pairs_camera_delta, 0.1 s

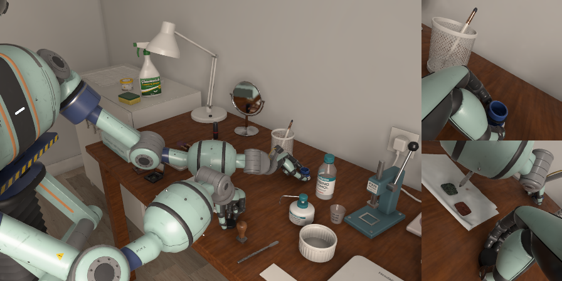R 49 220 983, 3 89 45, 49 -40 77, 29, tips 15 23 124, 24 65 125, 6 68 125, -10 40 64. L 308 111 1181, 82 55 15, -14 46 -88, 19, tips 15 -22 124, 16 -69 125, 6 -44 66, -10 -41 58. Camera 1412, -3 -89 -46

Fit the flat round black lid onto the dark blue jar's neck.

R: position x=+0 y=+1 z=-2 rotation rx=-0.5 ry=+0.0 rz=+0.2 grip=-15 thumb thumb_x=+1 thumb_y=+11 thumb_z=-3 index index_x=-1 index_y=-7 index_z=-1 middle middle_x=+0 middle_y=-6 middle_z=-1 ring ring_x=+0 ring_y=+0 ring_z=-3 | L: position x=+1 y=-2 z=-1 grip=-15 thumb thumb_x=+0 thumb_y=-12 thumb_z=-2 index index_x=+1 index_y=+12 index_z=-3 middle middle_x=+0 middle_y=-1 middle_z=-2 ring ring_x=+0 ring_y=-1 ring_z=-2
